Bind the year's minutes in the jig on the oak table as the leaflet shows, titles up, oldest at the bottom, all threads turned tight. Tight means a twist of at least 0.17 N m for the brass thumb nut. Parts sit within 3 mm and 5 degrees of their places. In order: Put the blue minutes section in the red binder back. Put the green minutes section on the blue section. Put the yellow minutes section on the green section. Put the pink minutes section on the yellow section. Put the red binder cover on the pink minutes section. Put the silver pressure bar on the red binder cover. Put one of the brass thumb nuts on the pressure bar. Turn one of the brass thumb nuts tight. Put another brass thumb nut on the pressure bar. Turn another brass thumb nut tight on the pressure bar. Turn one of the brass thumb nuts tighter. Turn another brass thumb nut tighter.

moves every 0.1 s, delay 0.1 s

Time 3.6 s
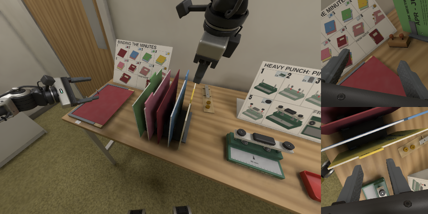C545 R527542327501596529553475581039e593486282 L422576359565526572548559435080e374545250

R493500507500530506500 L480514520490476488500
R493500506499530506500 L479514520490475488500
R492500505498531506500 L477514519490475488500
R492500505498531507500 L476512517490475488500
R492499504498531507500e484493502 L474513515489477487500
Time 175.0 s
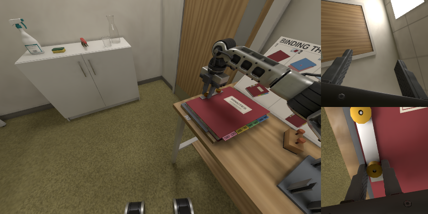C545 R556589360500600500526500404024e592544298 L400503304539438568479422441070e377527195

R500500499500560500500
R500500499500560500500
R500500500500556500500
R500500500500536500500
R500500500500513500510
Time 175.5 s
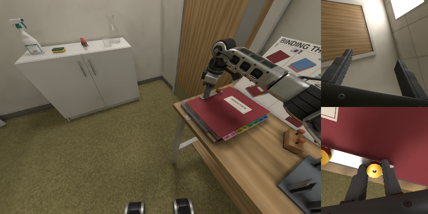C545 R556589360500600500436500423024e591546298 L400503304539438568479422441070e377527195

R500500500500502500509
hold
hold
R500500500500496500500
R500500500500475500500
R500500500500453500500
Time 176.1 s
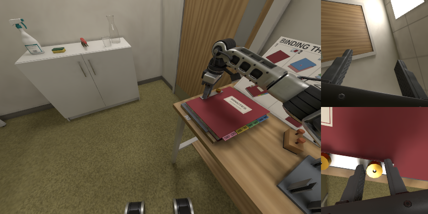C545 R556589360500600500439500421033e591546298 L400503304539438568479422441070e377527195

R500499500500442500500
R500499500500440500500
R500500500500440500500
R500501500500440500500
R500500500500440500500
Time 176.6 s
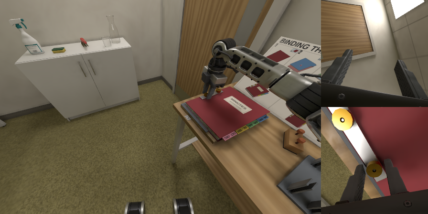C545 R556589360500600500540500408033e592544298 L400503304539438568479422441070e377527195

R500499500500440500500
R500500500500440500500
R500500500500440500500
R500500500500440500500
R500500500500440500500
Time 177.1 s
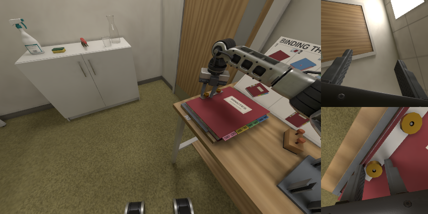C545 R556589360500600500600500494033e593542298 L400503304539438568479422441070e377527195

R500500500500440500500
R500500500499440500500
R500500500499439500500
R500500500500439501500
R500500500500440501500
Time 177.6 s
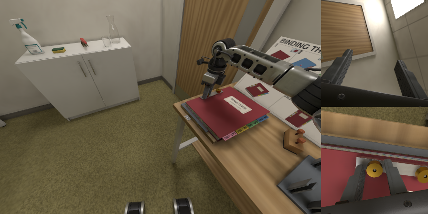C545 R556589360500600500549500587033e593540298 L400503304539438568479422441070e377527195

R500500500500440500500
R500500500500440500500
R500500500500440500500
R500500500500440500500
R500500500500440500500
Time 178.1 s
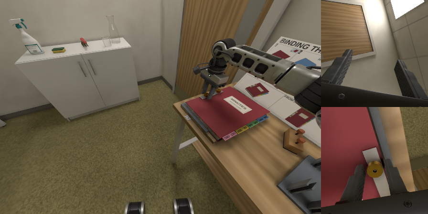C545 R556589360500600500444500583033e593539298 L400503304539438568479422441070e377527195

R500500500500440500500
R500500500500440500500
R500500500499440500500
R500500500499444500500
R500500500500464500500
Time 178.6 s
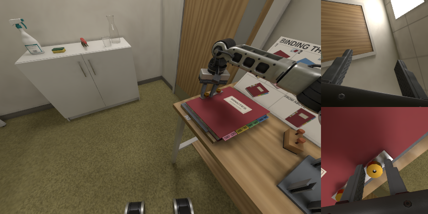C545 R556589360500600500401500488033e593537299 L400503304539438568479422441070e377527195

R500500500500487500467
R500500500500498500500
R500500500
hold
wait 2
R500500500500524500500
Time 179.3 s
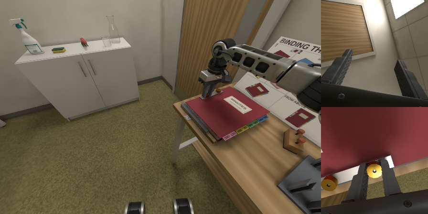C545 R556589360500600500406500467022e593537298 L400503304539438568479422441070e377527195

R500500500500547500500
R500500500500556500500
R500500500500557500500
R500500500500557500500
R500500500500557500500
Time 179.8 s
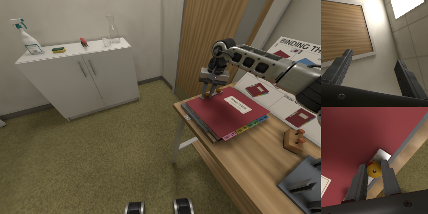C545 R556589360500600500413500550022e593538298 L400503304539438568479422441070e377527195

R500500500500557499500
R500500500500557499500
R500500500500557500500
R501500500500557500500
R501499500500557500500
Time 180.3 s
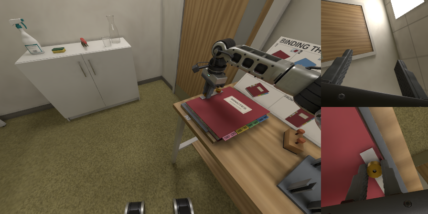C545 R556589360500600500500500600022e593540298 L400503304539438568479422441070e377527195

R500499499500558500500
R500499499500558499500
R500499499500557499500
R500499499500557500500
R500499499500557500500
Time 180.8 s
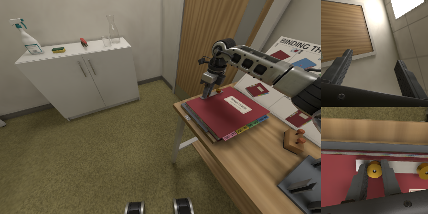C545 R556589360500600500587500549022e593541298 L400503304539438568479422441070e377527195

R500499499500557499500
R500499499500557499500
R500499499500557500500
R500499499500557500500
R500499499500558500500
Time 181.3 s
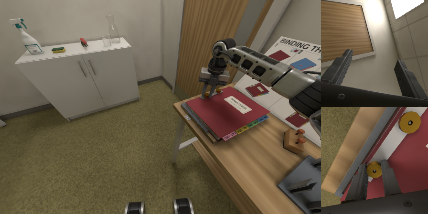C545 R556589360500600500586500450022e592543298 L400503304539438568479422441070e377527195

R500499499500554500500
R500499499500535500500
hold
hold
hold
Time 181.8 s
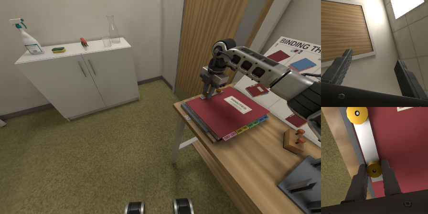C545 R556589360500600500542500409023e592544298 L400503304539438568479422441070e377527195

R500499500500523500500
R500499500500545500500
R500499500500554500500
R500500499500550500500
R500500499500532500500
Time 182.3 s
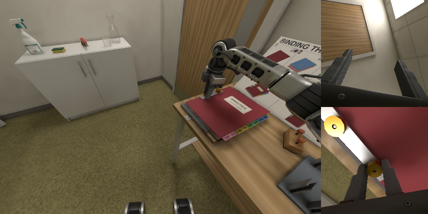C545 R556589360500600500483500401024e592545298 L400503304539438568479422441070e377527195

R500500500499512500500
R500500500499503500500
hold
hold
R500500500500501500512
hold
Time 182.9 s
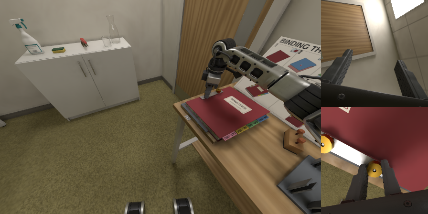C545 R556589360500600500465500406023e591545298 L400503304539438568479422441070e377527195

hold
hold
R500499500500498500500
R500495500500491500500
R500490500500482500500
R501486500500471500500
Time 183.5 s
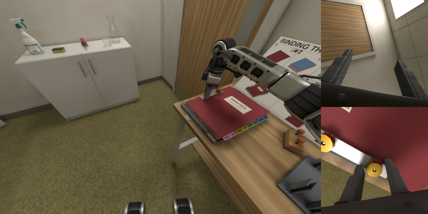C545 R556587360500600500473500404035e591544298 L400503304539438568479422441070e377527195

R504485502500462500500
R510488505500455500500
R515494507500450500500
R519498509500447500500
R520500511500447500500
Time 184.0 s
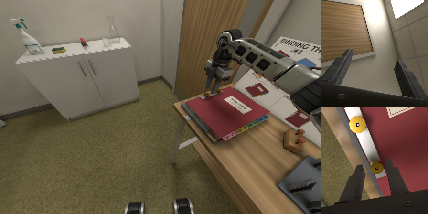C545 R561582362500600500548500412035e593540299 L400503304539438568479422441070e377527195

R520500511500447500500
R520500510500447500500
R519501509500450500500
R516503509500455500500
R511507506500463500500
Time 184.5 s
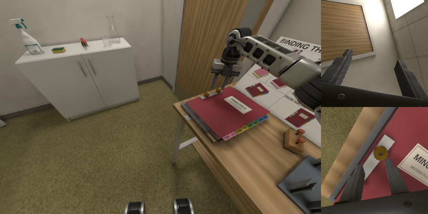C545 R571582368500600500599500487035e592537300 L400503304539438568479422441070e377527195

R507511504500471500500
R503513502501480500500
R501512500501487500500
R501509499500491500500
R500506500500494500465
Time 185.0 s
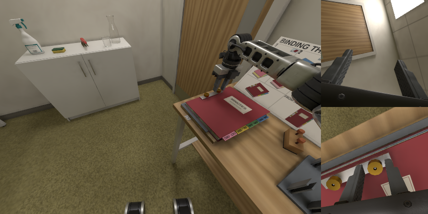C545 R574588369500600500596500529035e592539299 L400503304539438568479422441070e377527195

hold
R500502500
hold
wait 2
R500502500500524500500
R500502500500549500500
